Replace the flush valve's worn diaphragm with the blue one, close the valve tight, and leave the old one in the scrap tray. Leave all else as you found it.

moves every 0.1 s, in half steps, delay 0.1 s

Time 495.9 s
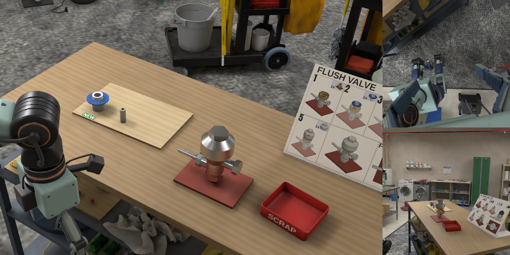C538 R448679392501600500565500424138e361617381

hold
B504500500
B515502500
B530504500
B543505500
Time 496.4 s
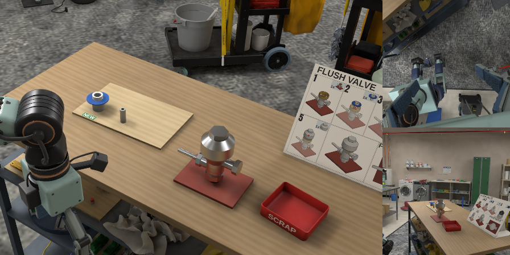C538 R452679397501600500565500424138e365617386

B551505500
B557506500
B557506500
B553506500
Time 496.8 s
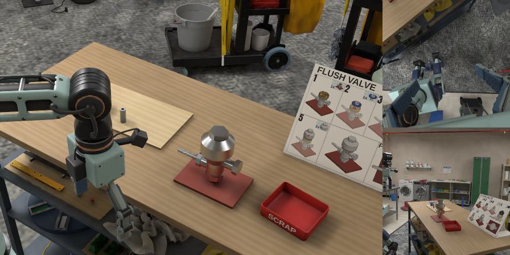C538 R471679417501600500565500424138e382617404

B545505500
B535504500
B522503500
hold
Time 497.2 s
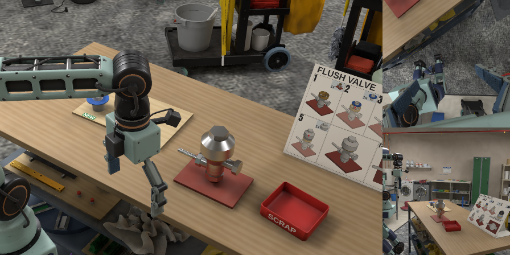C538 R480679427500600500565500424138e393617416

hold
hold
hold
hold
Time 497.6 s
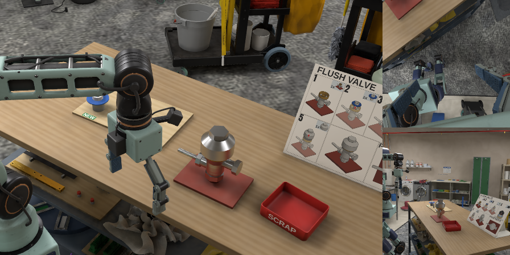C538 R480679427501600500565500424138e393617416

hold
R501500503500502500460
R510502519500512500460
R522506539500524500460
R536508557500534500460
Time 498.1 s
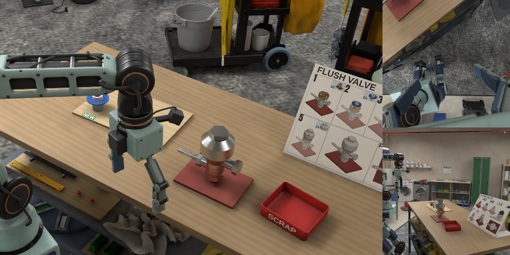C538 R481679430501600500560500420122e395615420

R542510570500542500460
R546510581500548500467
R547510583500550500500
R550512585499552497500
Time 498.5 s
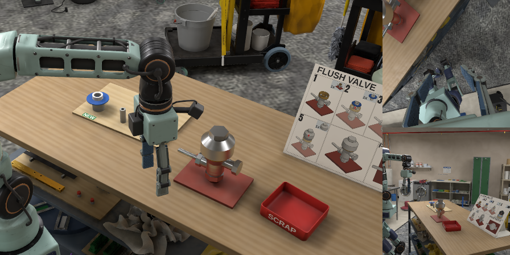C538 R491681446500600500531500405068e405612439

R552512586499552497500
R548512584501550498500
R548512584503550499500
R548510584501550498500
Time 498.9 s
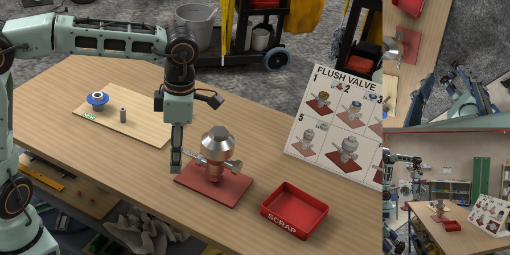C538 R502684465500600499491499400068e416614458

R549512587501552498500e545526582
R549512587501552498500e546532581
R548512584501550498500e545538573
R548512584501550498500
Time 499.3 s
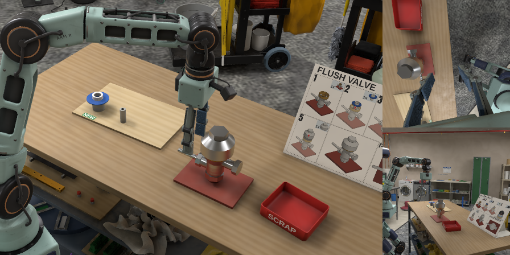C538 R514687486499600499449499414068e427621476

R548512584501550498500
R545516578501546498500
R539516568501542498500
R530514554503534499500
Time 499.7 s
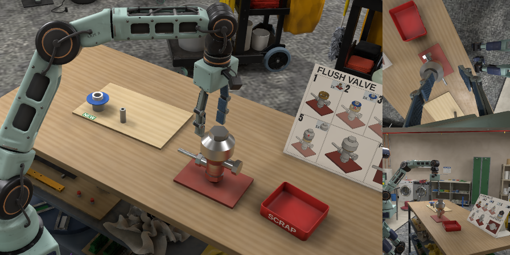C538 R523690502499600499424499435068e439632488

R524514544503528499500
R518516530501518498500
R512516520501510498500
R507510508
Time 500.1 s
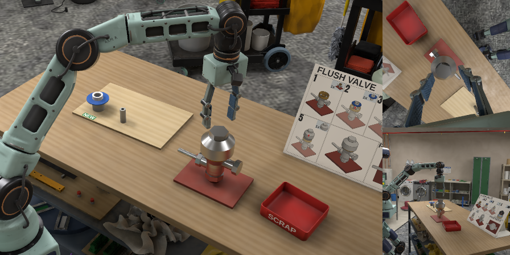C538 R528693510499600499414499450068e444638492

hold
R500500500
hold
R499502502
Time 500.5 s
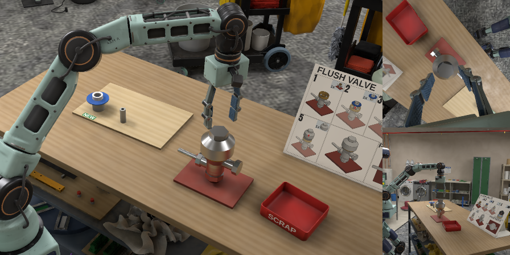C538 R528694511500600500413500450068e444638492

R500520504500502500500
R500538509500504500500
R500542509500504500500
R500536504
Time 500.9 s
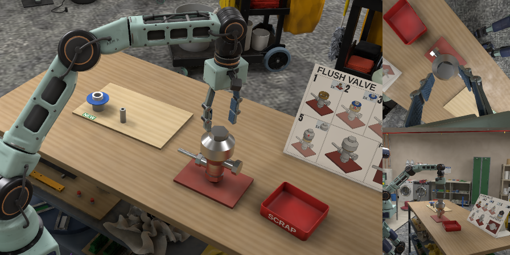C538 R528700512500600500412500452068e443639494

R499526502500502500500
R500518500
R500510500
hold
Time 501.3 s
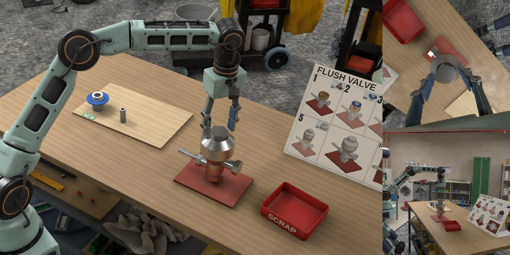C538 R528705513500600500412500453068e443639494

hold
R500500500500500500466
hold
hold
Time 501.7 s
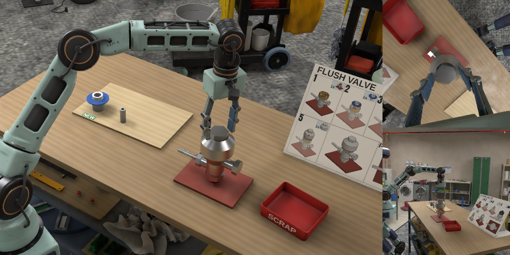C538 R528705513500600500412500453061e442639494

hold
hold
hold
hold
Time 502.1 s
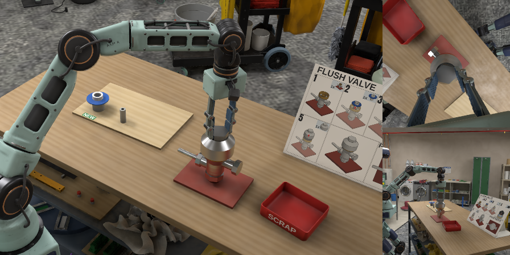C538 R528705513500600500412500453046e442639494

hold
R500500500500458500500
R500500500500416500500e501492489
R500500500500398500500
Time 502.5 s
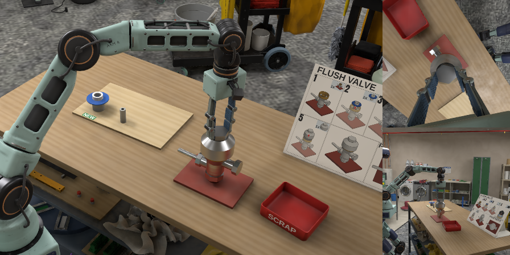C538 R528705513500600500431500428046e443638493

R500500500500398500500
R500500500500398500500
R500500500499402502500
R500500500499402502500
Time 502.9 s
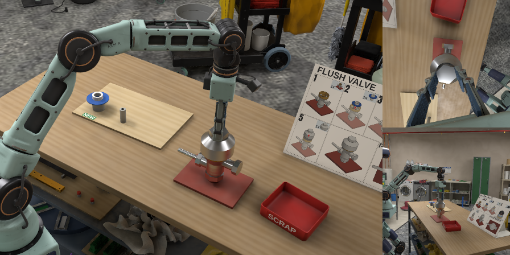C538 R528705513501600500500500400046e444635489

R500500500499398502500e505496487
R500502500499400502500
R500502500499400502500
R500502500499400502500
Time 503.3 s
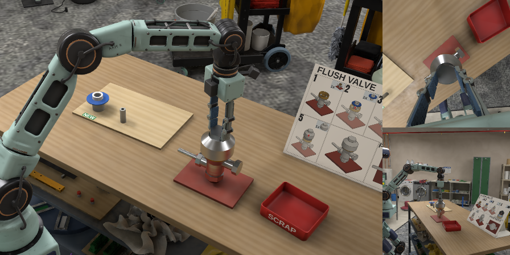C538 R528704513501600500570500428046e445634485

R500502500499400502500
R500502500499402502500
R500502500499398502500e507500490
R500502500499398502500
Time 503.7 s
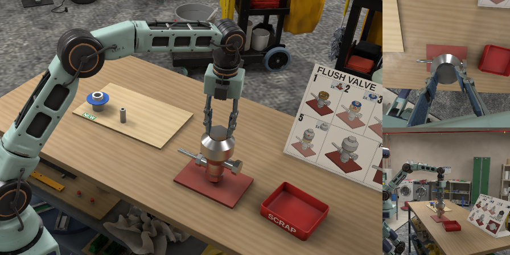C538 R528704513501600500600499497046e446633481

R500502500499400502500
R498502499499400502500
R498502499499400502500
R498502499499402502500
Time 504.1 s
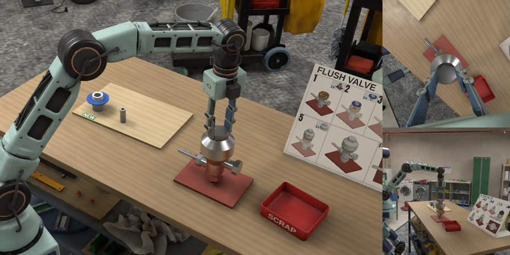C538 R528704513501600500566499575046e448632478

R498502499499402502500
R498502499499402502500
R498502499499406502500e506502492
R498504499499442502500
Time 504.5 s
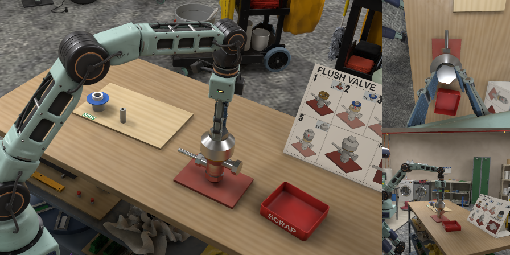C538 R528704513501600500508500600046e449632475

R498504499499480502500
hold
hold
R500500500500500500500
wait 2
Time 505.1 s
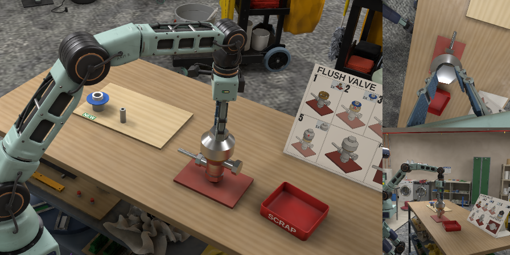C538 R528704513501600500499500600046e449632474

hold
R500500500500500500518
hold
hold
hold
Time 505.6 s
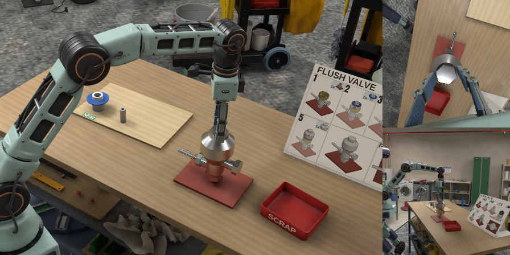C538 R528704513501600500499500600064e449632475

R500500500500504500500
R500502500499538502500
R498502499499580502500
R498502499500600500500
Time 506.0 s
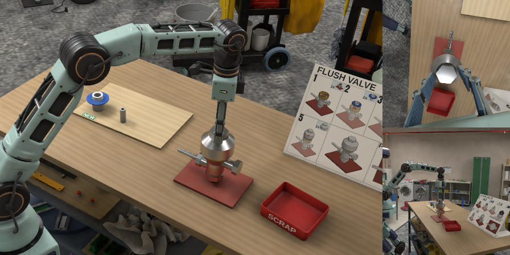C538 R528704513500600500529500596064e449632476

R498498499498604499500
R500498500500606500500
R501500503500606500500
R500500500500604500500
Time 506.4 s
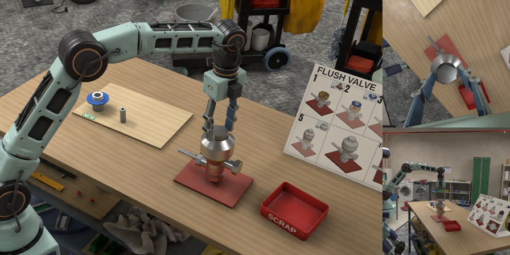C538 R528704513500600500589500545064e447632479

R500500500498604499500e491504522
R500500500498604499500
R499500502500606500500
R500500500500606500500
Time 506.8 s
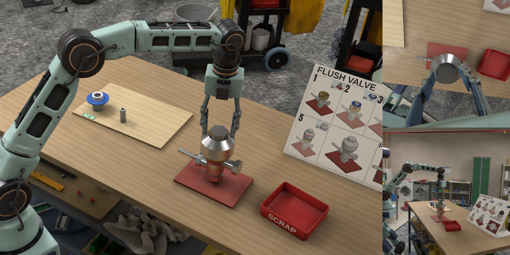C538 R528704513500600500594500467064e446633483

R500500500500604500500
R500500500500604500500
R500500500500604500500e493510521
R500500500500604500500
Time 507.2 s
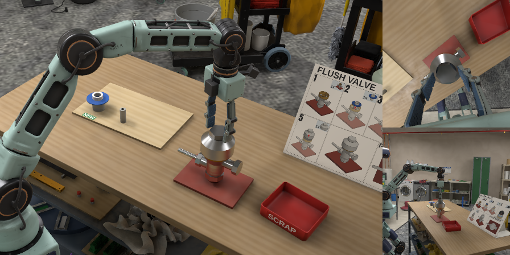C538 R528704513500600500542500409064e444635486

R499500502500604500500
R500498500498604499500
R503498499498604499500
R502500501500606500500
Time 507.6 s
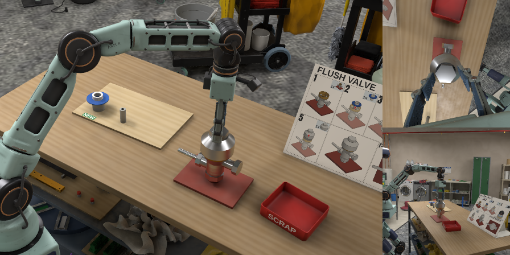C538 R528704513500600500464500407064e443637490

R500500500500606500500e494512524
R499500502501606498500
R499500502500606500500
R501500498500604500500
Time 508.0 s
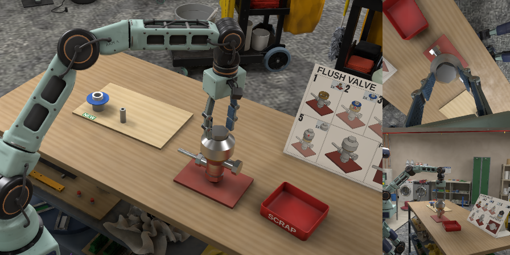C538 R528704513500600500408500462064e442639495

R501500498500604500500
R499500502500604500500e496518520
R500500500500602500500
R500500500500568500500
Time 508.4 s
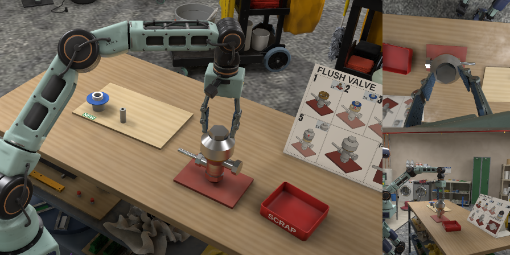C538 R528704513500600500408499539064e442642499

hold
R500500500498504499500
hold
hold
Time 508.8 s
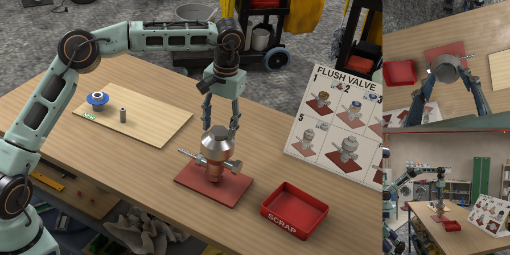C538 R528704513500600500413500550064e442643500

R500500500500500500470
R500500500
hold
hold
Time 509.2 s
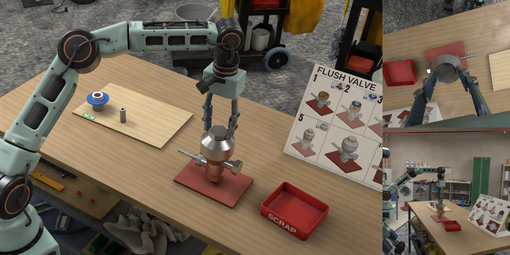C538 R528704513500600500413500550047e442643500

hold
hold
R500500500502496501500
R500500500502464501500
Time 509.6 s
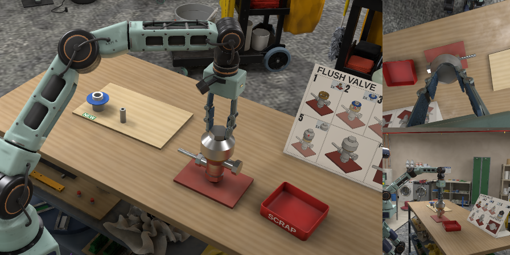C538 R528704513500600500413500549046e442643500

R500500500502422501500
R500500500502400501500
R500500500501396503500e502490483
R500500500499394502500
